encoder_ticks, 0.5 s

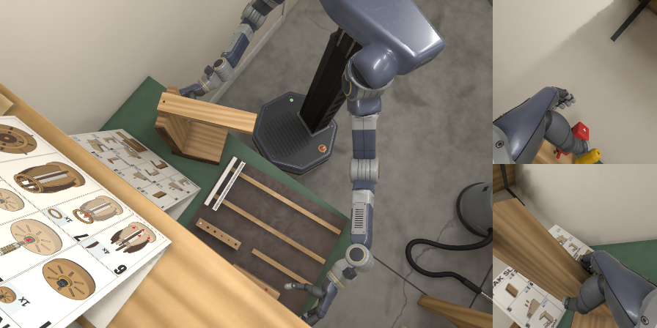R joints 56 24 -89 96 -34 -31 141, 593 -69 1010, 66 71 -24, 73 -68 0, 52, tips 15 13 124, 21 80 125, 4 80 125, -13 81 122, -28 83 109. L joints 73 52 -28 58 77 -43 28, 570 653 1133, 88 -40 -24, -42 -91 0, 83, tips 15 2 124, 21 -96 125, 4 -95 125, -13 -96 122, -28 -97 106. Torso joints 655. Base. Camera 594 440 2103, -11 -21 -97, -87 49 0
2683,2323,1033,3135,1667,1694,3648,52,15,13,124,21,80,125,4,80,125,-13,81,122,-28,83,109,2873,2636,1728,2708,2930,1556,2363,83,15,2,124,21,-96,125,4,-95,125,-13,-96,122,-28,-97,106,655,0,0,2048

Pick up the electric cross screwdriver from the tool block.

2641,2323,1067,3115,1654,1693,3660,52,15,13,124,21,80,126,4,80,125,-13,81,122,-28,83,109,2873,2637,1728,2708,2930,1555,2363,83,15,1,124,21,-96,125,4,-95,125,-13,-96,122,-28,-97,106,655,0,0,2048
